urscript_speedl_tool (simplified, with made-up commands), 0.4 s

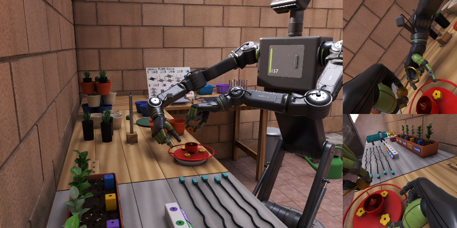R 13 401 1172, 65 70 -29, -40 -1 -92, 46, tips 15 5 124, 15 88 125, 6 44 75, -10 40 66, -22 40 59. L 80 327 1145, -45 87 -21, 89 45 -8, 9, tips 16 -29 124, 16 -63 125, 6 -45 63, -10 -42 56, -22 -42 51. Base. Camera 469, 0 23 97, 100 0 0

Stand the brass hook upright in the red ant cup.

right: speedl(in_tool([0.000, 0.000, 0.000, 0.00, 0.00, 0.00]), a=5)
right: rq_move(132)
right: set_thumb([0.000, 0.000, 0.000])
right: set_index([0.000, 0.000, 0.000])
right: set_middle([0.000, 0.000, 0.000])
right: set_ring([0.000, 0.000, 0.000])
right: set_little([0.000, 0.000, 0.000])
left: speedl(in_tool([-0.006, 0.006, -0.008, -0.02, 0.39, -0.64]), a=5)
left: rq_move(255)
left: set_thumb([0.000, 0.000, 0.000])
left: set_index([0.000, 0.000, 0.000])
left: set_middle([0.000, 0.000, 0.000])
left: set_ring([0.000, 0.000, 0.000])
left: set_little([0.000, 0.000, 0.000])
set_base([0.000, 0.000, 0.000])
